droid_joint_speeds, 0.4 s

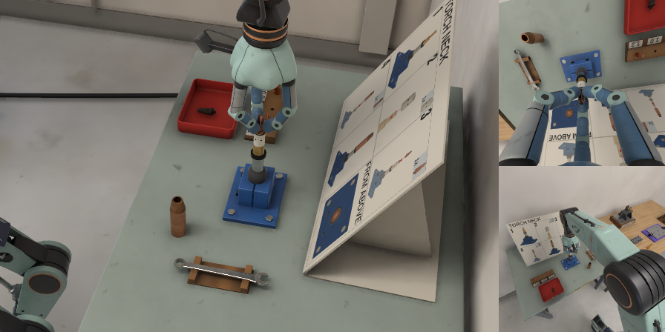R joints 13 26 75 2 69 -53, 540 -121 159, 0 0 -100, 77 64 0, 5, tips 0 -11 146, 9 4 146, -9 7 146. Torso joints 224. Camera 526 -1018 907, 0 73 -68, 100 3 4

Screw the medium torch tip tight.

[0.00, -0.01, 0.01, -0.01, -0.01, 2.09, 1.00, 0.000, 0.000, 0.000, 0.000, 0.000, 0.000, -0.003, -0.003, 0.002, 0.000]
